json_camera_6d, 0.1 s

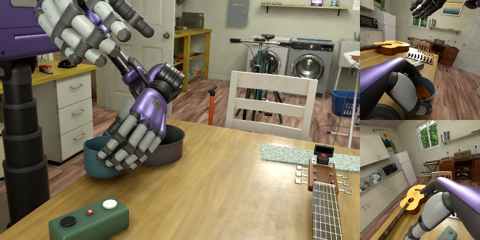R -90 -167 624, 75 66 10, -14 31 -94, 168, tips 26 -19 216, 37 182 218, 7 183 219, -22 184 213, -49 181 180. L -222 83 971, -71 70 -5, -29 -22 93, 114, tips 25 -10 218, 37 -151 220, 7 -151 219, -22 -146 213, -48 -149 191. Camera 488, 4 -95 -32
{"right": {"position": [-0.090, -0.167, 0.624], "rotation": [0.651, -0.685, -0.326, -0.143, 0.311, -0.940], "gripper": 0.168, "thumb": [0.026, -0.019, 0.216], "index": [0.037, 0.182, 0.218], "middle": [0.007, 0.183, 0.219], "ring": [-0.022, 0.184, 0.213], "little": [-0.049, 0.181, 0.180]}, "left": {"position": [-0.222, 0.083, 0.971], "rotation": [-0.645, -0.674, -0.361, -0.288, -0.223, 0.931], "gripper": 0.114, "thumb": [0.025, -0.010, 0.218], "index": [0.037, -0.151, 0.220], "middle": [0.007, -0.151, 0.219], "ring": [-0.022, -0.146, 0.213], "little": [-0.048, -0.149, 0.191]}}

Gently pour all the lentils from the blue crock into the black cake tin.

{"right": {"position": [-0.091, -0.168, 0.624], "rotation": [0.651, -0.686, -0.326, -0.143, 0.311, -0.940], "gripper": 0.168, "thumb": [0.026, -0.018, 0.216], "index": [0.037, 0.182, 0.218], "middle": [0.007, 0.183, 0.219], "ring": [-0.022, 0.184, 0.213], "little": [-0.049, 0.181, 0.180]}, "left": {"position": [-0.214, 0.043, 0.963], "rotation": [-0.646, -0.670, -0.367, -0.304, -0.215, 0.928], "gripper": 0.099, "thumb": [0.027, -0.034, 0.217], "index": [0.037, -0.138, 0.220], "middle": [0.007, -0.140, 0.218], "ring": [-0.022, -0.146, 0.213], "little": [-0.048, -0.149, 0.191]}}
